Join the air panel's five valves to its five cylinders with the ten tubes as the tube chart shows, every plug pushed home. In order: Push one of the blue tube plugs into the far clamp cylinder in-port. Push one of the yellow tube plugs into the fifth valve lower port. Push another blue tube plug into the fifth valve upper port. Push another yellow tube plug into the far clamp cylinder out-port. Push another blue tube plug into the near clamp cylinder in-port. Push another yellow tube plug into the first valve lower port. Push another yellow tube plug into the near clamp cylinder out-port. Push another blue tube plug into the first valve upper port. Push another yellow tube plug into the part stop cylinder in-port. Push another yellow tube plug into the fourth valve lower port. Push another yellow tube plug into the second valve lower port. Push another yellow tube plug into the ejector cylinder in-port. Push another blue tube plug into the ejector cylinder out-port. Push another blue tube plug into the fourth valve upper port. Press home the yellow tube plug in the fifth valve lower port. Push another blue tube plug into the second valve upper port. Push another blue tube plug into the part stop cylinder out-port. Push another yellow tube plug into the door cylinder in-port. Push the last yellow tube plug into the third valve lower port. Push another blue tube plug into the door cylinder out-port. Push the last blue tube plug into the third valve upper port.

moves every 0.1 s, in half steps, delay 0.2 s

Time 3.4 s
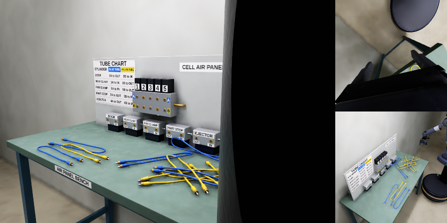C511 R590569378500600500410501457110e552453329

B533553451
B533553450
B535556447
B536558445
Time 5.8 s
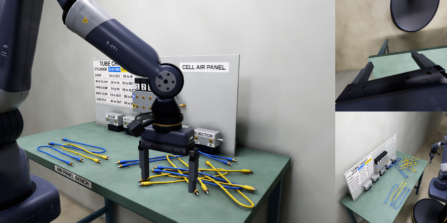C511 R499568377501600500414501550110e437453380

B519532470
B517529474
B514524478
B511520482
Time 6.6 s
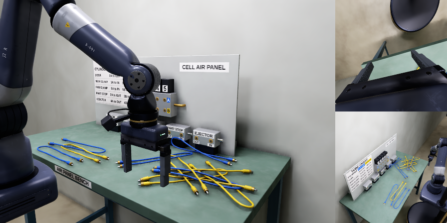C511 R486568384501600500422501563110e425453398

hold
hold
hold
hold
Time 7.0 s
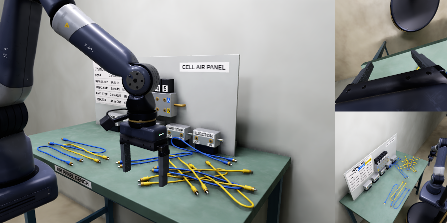C511 R486569385501600500423501563110e424453400

R499500508502494500500
R498500518502486498493
R496500537504474496500
R493500551506462497488
R493502565510450497500
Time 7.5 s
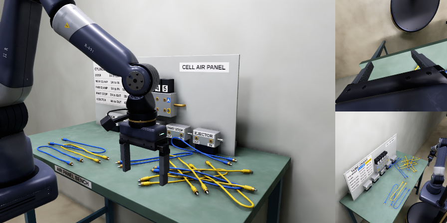C511 R486569386501600501420501560107e424453400

R492502573512444497493
R490502576512444497500
R490502576512442497493
R490502576512442499500
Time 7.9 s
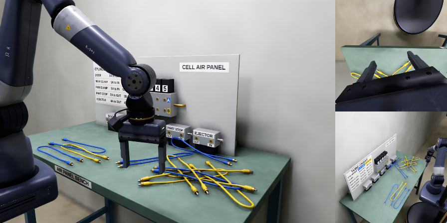C511 R484569400502600507404500528088e422452404

R490500576512444501492
R488500574512444503500
R488502574513442505493
R488502574513442505500
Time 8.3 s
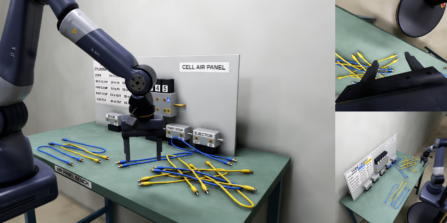C511 R482570417498599516401501485072e423452408

R488502574511442505493
R486500574511442507500
R486502572509444509492
R487500570509444509500
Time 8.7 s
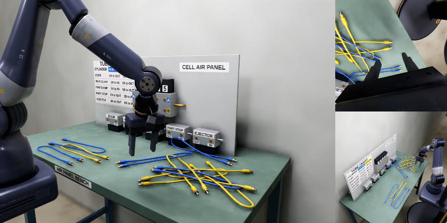C511 R480570433487597520417500444058e427454414

R487500570507442509493
R487502568507442509500
R487502568505444510492
R487500568505444512500
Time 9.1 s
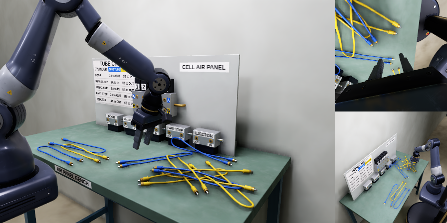C511 R477570449472594516449499414043e433458422

R489500566503444512495
R490500559501448510500
R491500549501456508500
R493500533501470506500
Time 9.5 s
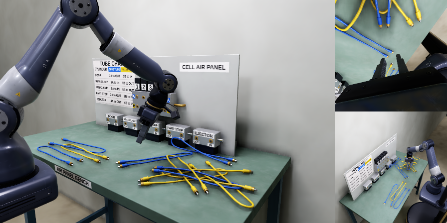C511 R475571464459591504490500401030e438465433

R494500521500482504500
R497500508500492502500
R498498500500498500497
R500498498500500500497
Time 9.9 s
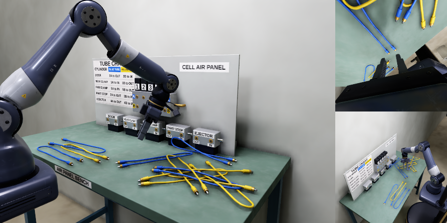C511 R473571472455589493515500401030e440469441

hold
hold
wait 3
R498498496
hold
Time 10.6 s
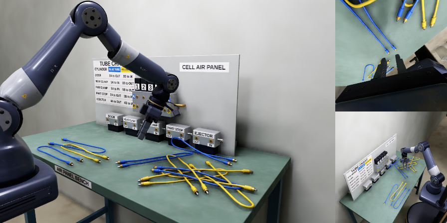C511 R473571472455589492516500401027e440470441

hold
hold
R490502501
R476508503
R458520505
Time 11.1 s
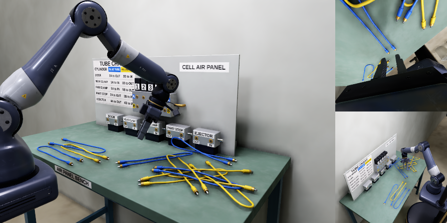C511 R473571472455589493516500401027e440470441

R444532504
R436546507
R438552507
R452552505
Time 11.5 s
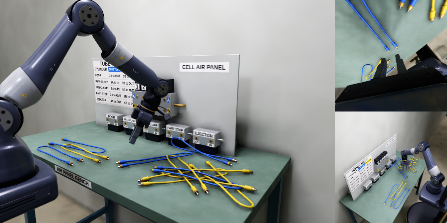C511 R463577473455589492516499401027e437468442

R466546502
R482534502
R494520501
R500510498
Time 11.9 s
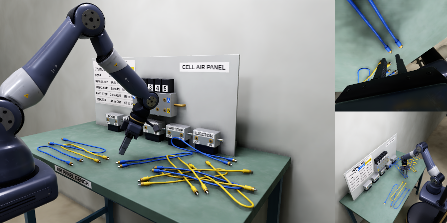C511 R454588475455589492516499401027e437470447

R500502498
hold
hold
R498508500500500500504
R496520500
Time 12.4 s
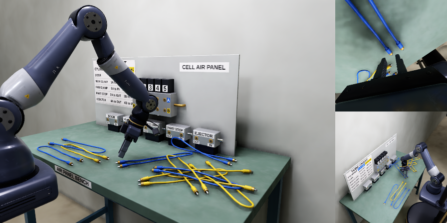C511 R454590475455589493516500401027e438471448

R494530501500498500500
R494536501
R496532500
R498522500
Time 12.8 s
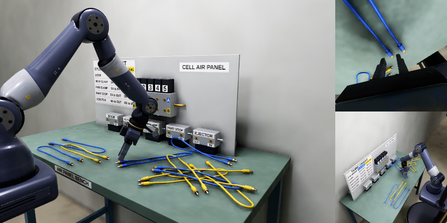C511 R453594475455589492516499401031e439474449

R500510500
R500510500500500500500
hold
hold
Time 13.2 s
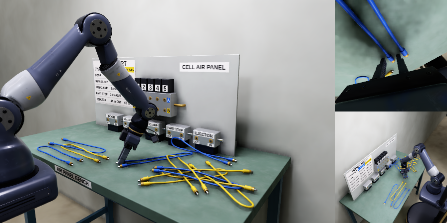C511 R453597475455589492517500401031e441476451

R500506498
R500502498
R500500498
hold
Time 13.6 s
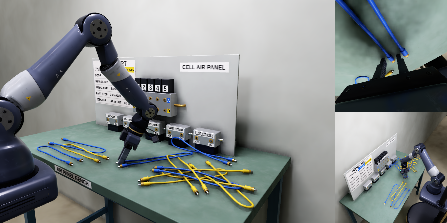C511 R453597475454589492517500401031e441476451

hold
R500500498500500500469
hold
hold
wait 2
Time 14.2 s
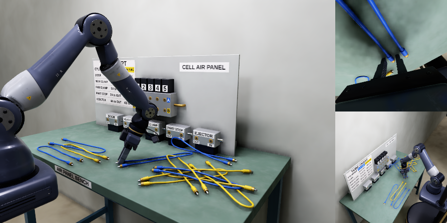C511 R453597476454589493517500401022e441476451

hold
hold
hold
R498490498
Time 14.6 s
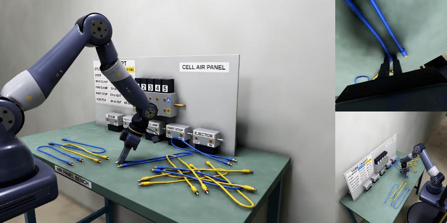C511 R453597475454589492517500401012e441476451

R498476498
R500452500
R500434498
R500418498
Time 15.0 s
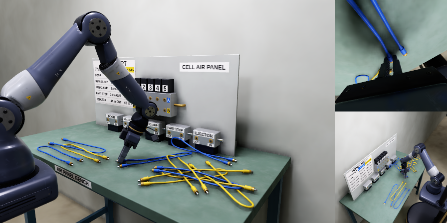C511 R453595475455589492517500401012e440474450

R498408498
R500402502500506500500
R501402508500512500500
R504406516500524500500
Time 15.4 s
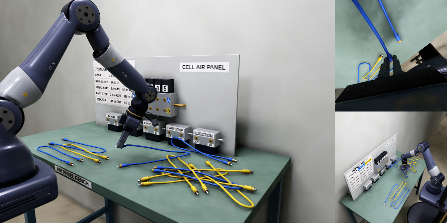C511 R453578475455589492517500401012e432465444

R507414525500536500500
R509430531500546502500
R512444537500556502500
R512460539500560500500
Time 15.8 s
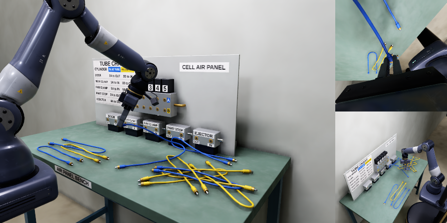C511 R454558479455589500499500400012e424458437

R512474541500558500500
R514482539500558500500
R516486538500558500500
R516490536500558498500
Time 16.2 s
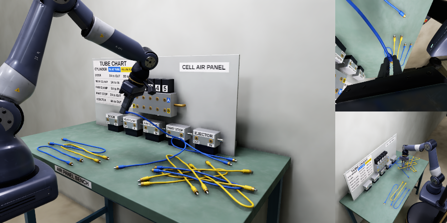C511 R457549488458589519457500410012e421455434

R516494536500558498500
R516496536500560500500
R516498536500558500500
R518502534500558498500
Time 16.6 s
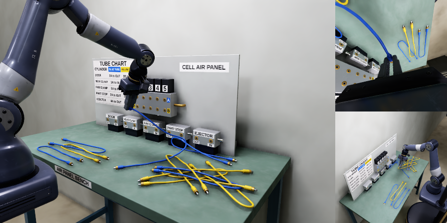C511 R460547496471589535423500437012e418453432

R518504534500560498500
R518506532500560500500
R518508532500560500500
R520510532500558498500
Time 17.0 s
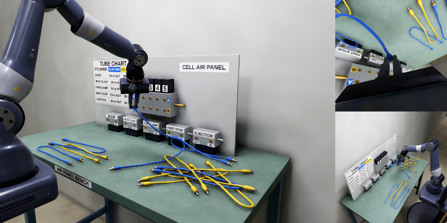C511 R464547504489589544403500476012e414452432

R519514530500558498500
R517518530500560500500
R518524532500560500500
R520536536500552500500
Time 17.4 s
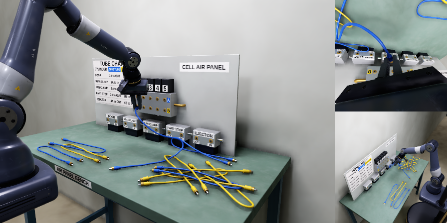C511 R468550511509589545402500519012e412452435

R520552536500542500500
R520570540500532500500
R518580540500520500500
R518578534
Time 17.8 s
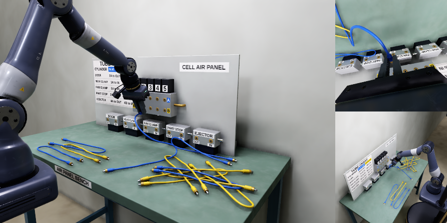C511 R473558519525589538416500555012e414456444

R517572530
R519562524
R516544518
R511528513
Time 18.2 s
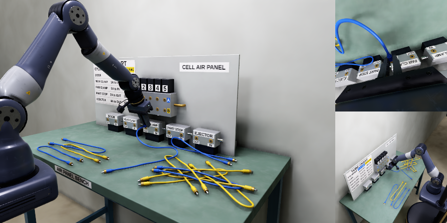C511 R477575528528589535421500562012e422466456

R507516507
R504506502
hold
hold
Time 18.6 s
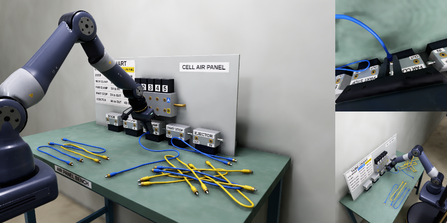C511 R480583531528589536421500562012e426472461

hold
hold
hold
R502498504502500498500
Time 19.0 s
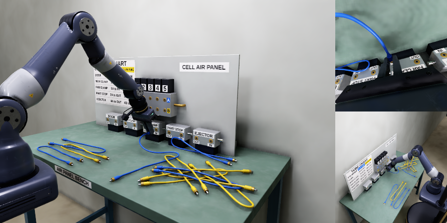C511 R480583531528589536421500562012e426472461

R505496510504500498500
R508496515506500495500
R512494519506498495500
R512494519506498497500
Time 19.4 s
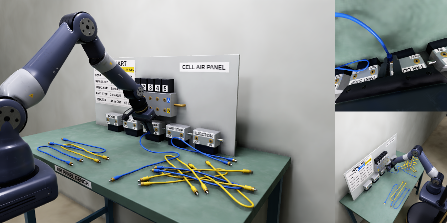C511 R480583532529589537421500562012e426473462

R514496517
R514496515502500498500
R512496515
R512496515
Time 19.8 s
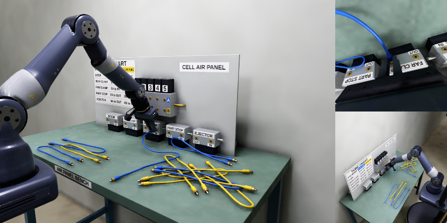C511 R483582537530587540421500561012e427475463

R512496515
R512496515
hold
hold
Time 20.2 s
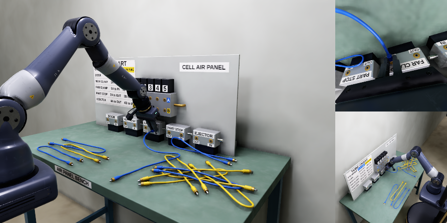C511 R484582538530587539421500561012e428476464

R500496502
R496498496
R495498494
hold
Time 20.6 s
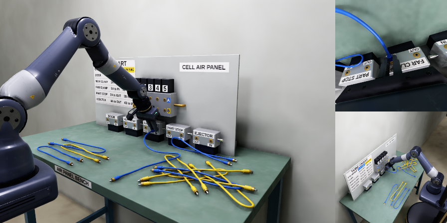C511 R485582538531587539421500561012e428476464

hold
R498498496500500502516
R498496498
R495488494
R493478489
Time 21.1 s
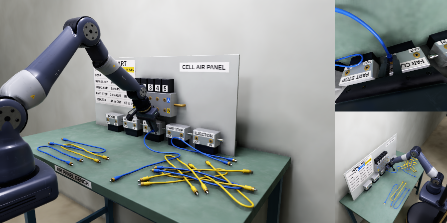C511 R485582538531586540421500561012e427476464

R488466483
R486456481
R488460481
R491472487
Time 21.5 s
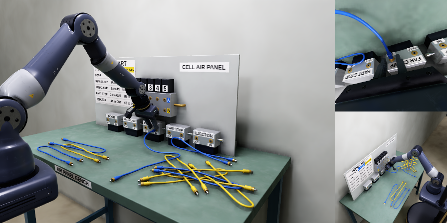C511 R483578537531586540421500561028e426472461

R495486492
hold
hold
R497490494
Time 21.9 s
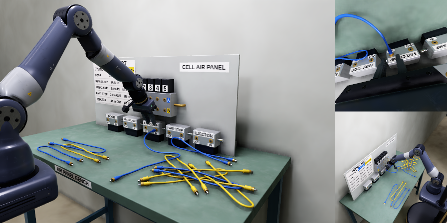C511 R481572534531586540421500561028e423468458

R495482490
R492468485
R491458475498504500500
R498452462498516500500
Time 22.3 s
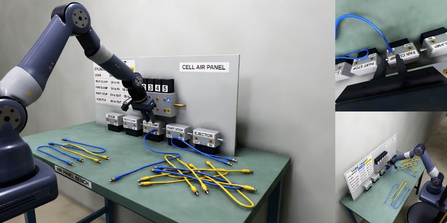C511 R480569533531586540421500561028e422467457

R509454451500528500500
R523464437500540500500
R532476428498550500500
R538488423498554500500
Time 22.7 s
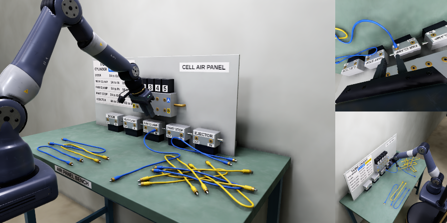C511 R481560524536586535431500572028e418461450

R540494423500556500500
R540500421500558502500
R538502421498558502500
R538504421498558500500
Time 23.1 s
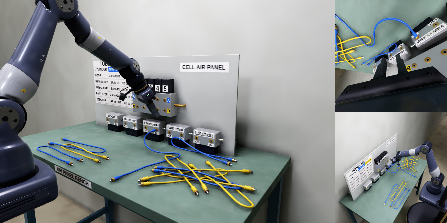C511 R489558508546587518465499594028e417458445

R538506423498558500500
R536508422500558500500
R534510422500558500500
R534510422500558500500
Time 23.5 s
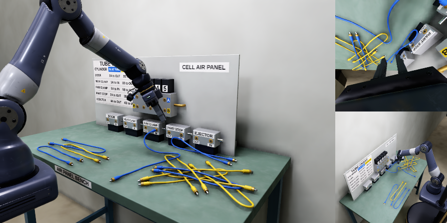C511 R498559491548588496508500600028e420459444

R534512422500558502500
R532512424500556502500
R532514424500558500500
R530516426500558500500
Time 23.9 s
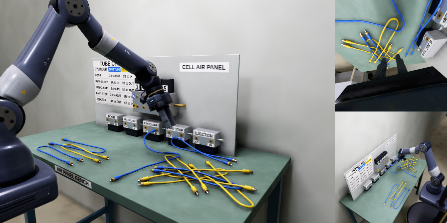C511 R505562474541588477550500587028e426461443

R530516424500556500500
R530516424500556500500
R530518424500558500500
R530520426500556502500
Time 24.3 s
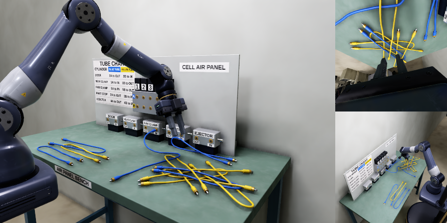C511 R512565458527589462582500558028e435466442

R532524426500554500500
R534530422500546500500
R537536418500536500500
R537548418502524500500
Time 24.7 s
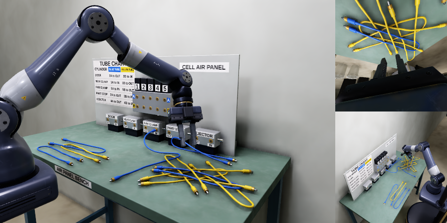C511 R519570442509589455598500520028e446474438

R536558426502514500500
R526558445
R516554464
R508540483498500498500
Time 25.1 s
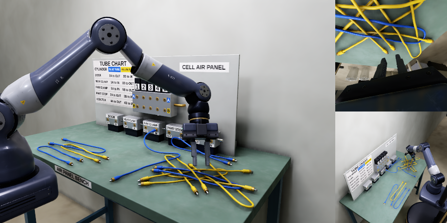C511 R527582425501589455600501503028e457483431

R501524494
R498510500
hold
hold
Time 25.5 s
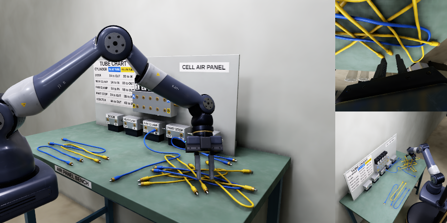C511 R528589422501589454600500503028e461488430

hold
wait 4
R498496498502494500500
R498496496502486500500
R497498492500474500500
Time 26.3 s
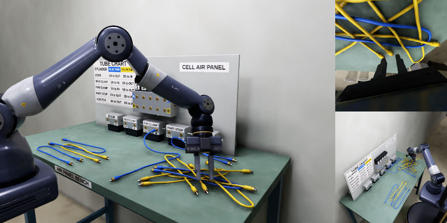C511 R528590422502589454600500504028e461488430

R497498490500464500500
R497498490500460500500
R497496492500462500500
R497498494500470500500
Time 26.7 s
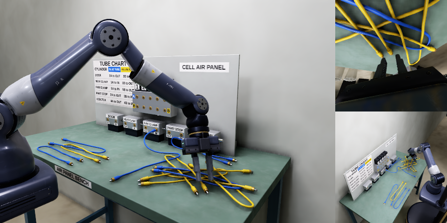C511 R528589421511589456597500526028e459484429

R498498496502480500500
hold
R498498498
hold
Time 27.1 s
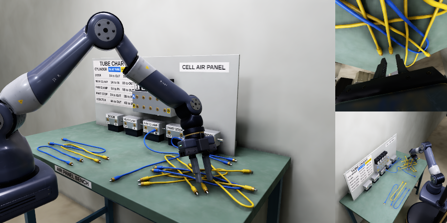C511 R528589420520589460590500544028e456480427

hold
R500502500502504502500
R502508502508510503500
R504514502515516504500
R504520502517520506500
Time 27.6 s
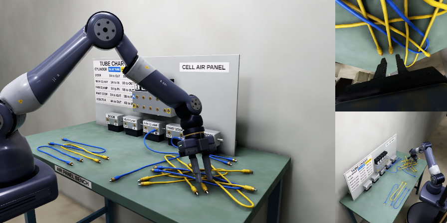C511 R528589420519590460590500543028e456480427

R502524502513516505500
R502526502508510503500
R498522500
R498516500
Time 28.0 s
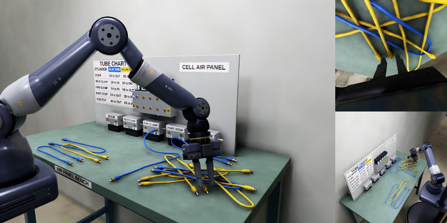C511 R529594420511594468595500532028e459484425

hold
R500502500
hold
hold
